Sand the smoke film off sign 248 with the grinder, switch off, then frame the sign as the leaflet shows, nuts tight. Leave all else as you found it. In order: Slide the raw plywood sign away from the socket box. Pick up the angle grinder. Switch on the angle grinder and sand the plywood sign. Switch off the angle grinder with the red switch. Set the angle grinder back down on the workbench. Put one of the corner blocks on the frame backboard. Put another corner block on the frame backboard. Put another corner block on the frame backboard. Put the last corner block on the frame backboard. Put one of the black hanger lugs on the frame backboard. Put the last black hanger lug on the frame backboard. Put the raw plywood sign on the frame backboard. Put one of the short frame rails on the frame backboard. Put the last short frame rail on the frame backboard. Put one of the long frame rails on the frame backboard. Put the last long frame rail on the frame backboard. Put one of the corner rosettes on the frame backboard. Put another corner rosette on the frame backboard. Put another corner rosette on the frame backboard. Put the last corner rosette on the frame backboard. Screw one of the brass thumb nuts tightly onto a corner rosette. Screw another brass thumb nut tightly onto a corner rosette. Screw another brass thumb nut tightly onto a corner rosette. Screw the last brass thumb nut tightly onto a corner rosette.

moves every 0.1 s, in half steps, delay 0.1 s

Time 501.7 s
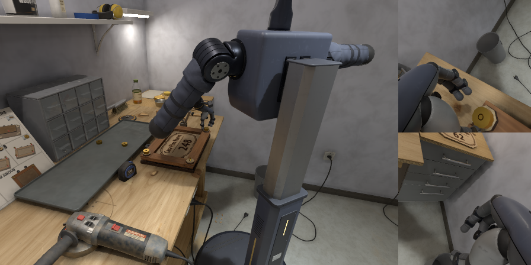C526 R618607586500600500440500580017t515524625i515569626m506544574r491540566l479539560e686527516 L516630535500600500431500428045t513486625i524426625m506426625r490459565l479461559e466594446

L530500506t501494500
L530498492t503494500
L527500478t506496500
L518500466t508498500
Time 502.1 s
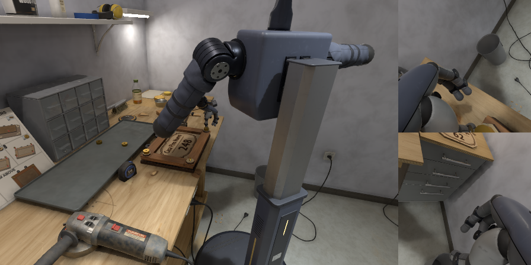C526 R618607586500600500440500580017t515524625i515569626m506544574r491540566l479539560e686527516 L523630535500600500430500428035t509477624i524426625m506426625r490459565l479461559e470595449

L503502461t509502500
L485504465t507506501
L471504473t504508501
L467502478t501510501
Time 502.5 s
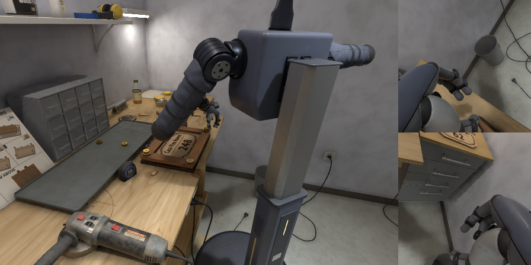C526 R618607586500600500440500580017t515524625i515569626m506544574r491540566l479539560e686527516 L522630529500600500430500428032t519473623i524426625m506426625r490459565l479461559e468595445

L469502485t498509501
L474500495t497503500
L478498503t496499500
L488498504
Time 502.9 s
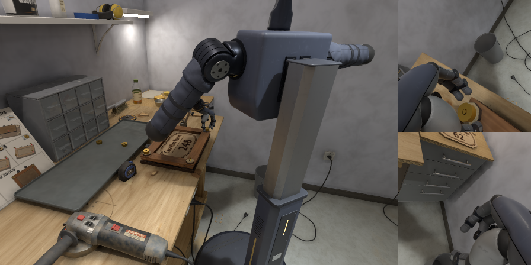C526 R618607586500600500440500580017t515524625i515569626m506544574r491540566l479539560e686527516 L516630527500600500431500428041t517483624i524426625m506426625r490459565l479461559e464594440

L495500502t498498500
hold
hold
L500500500499468502500
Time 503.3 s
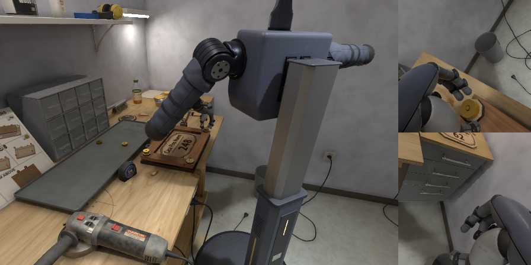C526 R618607586500600500440500580017t515524625i515569626m506544574r491540566l479539560e686527516 L515630527500600500431500428039t515481624i524426625m506426625r490459565l479461559e464593441

L500500500499436502500e544534467
L503498499500426500500
L503498499500432500500
L501500498502458501500
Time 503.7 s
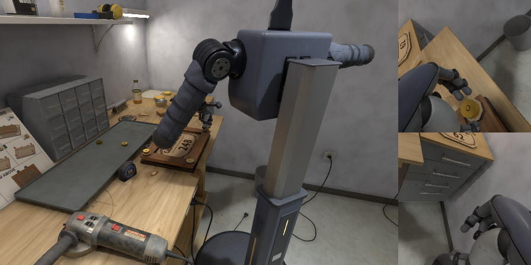C526 R618607586500600500440500580017t515524625i515569626m506544574r491540566l479539560e686527516 L515630527500600499468499405039t515481624i524426625m506426625r490459565l479461559e471599435

L500500500502484501500
hold
hold
Lt500496500i500503500m500504500
